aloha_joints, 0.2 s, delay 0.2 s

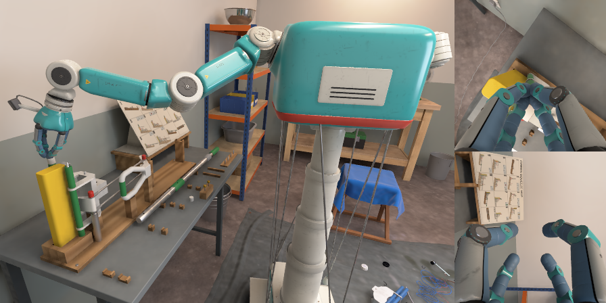R joints 73 34 -93 120 118 20 -3, 309 124 434, 3 100 -2, 71 0 70, 42, tips 0 -28 123, 28 0 123, 0 28 123, -28 0 123. L joints -45 42 106 51 31 -83 137, -326 816 305, -13 33 -93, 40 88 26, 2, tips 0 7 124, 6 0 125, 0 -8 124, -6 0 124. Torso joints 623. Base. Camera -920 295 584, 93 7 -37, 9 -99 4
[-0.792, 0.726, 1.847, 0.890, 0.549, -1.455, 2.396, 0.01, 0.000, 0.007, 0.124, 0.006, 0.000, 0.125, 0.000, -0.008, 0.124, -0.006, 0.000, 0.124, 1.278, 0.588, -1.616, 2.088, 2.058, 0.358, -0.044, 0.33, 0.000, -0.028, 0.123, 0.028, 0.000, 0.123, 0.000, 0.028, 0.123, -0.028, 0.000, 0.123, 0.623, 0.000, 0.000, 0.000]

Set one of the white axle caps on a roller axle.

[-0.782, 0.721, 1.841, 0.872, 0.546, -1.432, 2.388, 0.00, 0.000, 0.001, 0.121, -0.003, 0.000, 0.120, 0.000, 0.001, 0.120, 0.002, 0.000, 0.120, 1.283, 0.583, -1.620, 2.087, 2.066, 0.362, -0.049, 0.33, 0.000, -0.027, 0.123, 0.027, 0.000, 0.123, 0.000, 0.027, 0.123, -0.028, 0.000, 0.123, 0.623, 0.000, 0.000, 0.000]
